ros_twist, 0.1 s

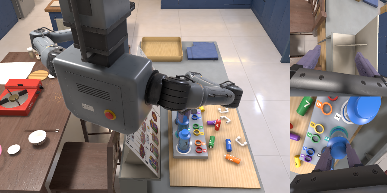R 444 -183 185, 0 0 -100, -88 48 0, 40. L 610 327 388, 52 -22 -83, 19 -91 36, 94. Base. Camera -638 -470 1304, 68 34 -65, 43 -90 -2

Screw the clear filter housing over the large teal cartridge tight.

right_twist: {linear: {x: 0.005, y: -0.003, z: -0.002}, angular: {x: -0.01, y: 0.03, z: -1.16}}
right_gripper: {position: 0.036}
left_twist: {linear: {x: 0.000, y: 0.000, z: 0.000}, angular: {x: 0.00, y: 0.00, z: 0.00}}
left_gripper: {position: 0.094}
cmd_vel: {linear: {x: 0.000, y: 0.000}, angular: {z: 0.00}}
